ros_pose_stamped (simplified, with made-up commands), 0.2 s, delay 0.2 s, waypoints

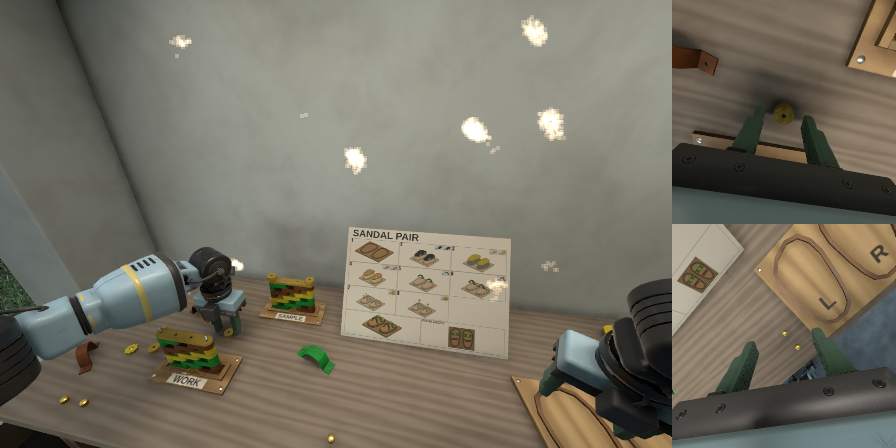R 425 -299 180, 23 -13 -96, -52 -86 -1, 66. L 570 377 29, -2 0 -100, -1 -100 0, 44. Base. Camera 194 15 548, 89 15 -43, 16 -99 0
right_pose: {position: {x: 0.4249, y: -0.2992, z: 0.1799}, orientation: {x: 0.954, y: -0.267, z: 0.129, w: 0.033}}
right_gripper: {position: 0.0664}
left_pose: {position: {x: 0.5705, y: 0.3773, z: 0.0286}, orientation: {x: -1.000, y: 0.007, z: 0.008, w: 0.001}}
left_gripper: {position: 0.0444}
base: {forward: 0.0000, left: 0.0000, turn_left: 0.000}

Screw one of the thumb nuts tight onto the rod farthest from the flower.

right_pose: {position: {x: 0.4253, y: -0.2987, z: 0.1805}, orientation: {x: 0.954, y: -0.267, z: 0.129, w: 0.033}}
left_pose: {position: {x: 0.5708, y: 0.3765, z: 0.0153}, orientation: {x: -1.000, y: 0.008, z: 0.006, w: -0.003}}
base: {forward: -0.0001, left: 0.0000, turn_left: 0.000}
